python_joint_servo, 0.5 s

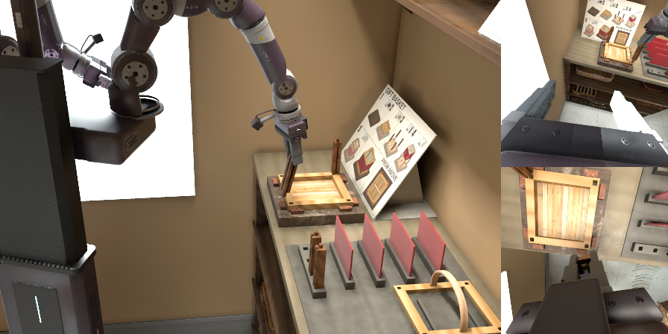R joints 63 21 54 78 4 17 -14, 255 -556 1037, 10 -15 -98, -79 -61 1, 21. L joints -14 -13 65 117 124 51 10, 335 -29 1169, 37 -75 -54, -90 -44 -1, 94. Torso joints 902. Base. Camera -1215 -792 1762, 87 21 -45, 24 -97 0
right.servo_j([1.093, 0.362, 0.946, 1.359, 0.074, 0.290, -0.252])
right.gripper.move(0.021)
left.servo_j([-0.245, -0.220, 1.134, 2.039, 2.167, 0.887, 0.172])
left.gripper.move(0.094)
torso.move(0.902)
base.move(0.000, 0.000, 0.000)

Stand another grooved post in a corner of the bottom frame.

right.servo_j([0.978, 0.330, 1.061, 1.199, 0.409, 0.380, -1.041])
right.gripper.move(0.000)
left.servo_j([-0.246, -0.205, 1.101, 2.061, 2.169, 0.889, 0.169])
torso.move(0.899)
